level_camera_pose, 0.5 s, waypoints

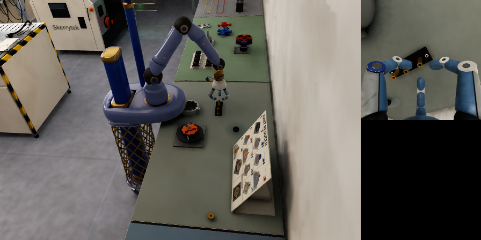R 139 1198 1597, 0 100 0, 94 0 35, 40, tips 0 -28 133, 24 14 132, -24 14 133. Base. Camera 1249, -6 65 76, 100 9 0
R535799649500600500594500535040t500500500i500500500m500500500 B500500500

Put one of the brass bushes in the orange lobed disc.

R535804649500600500594500535022t500508500i492496501m509495500
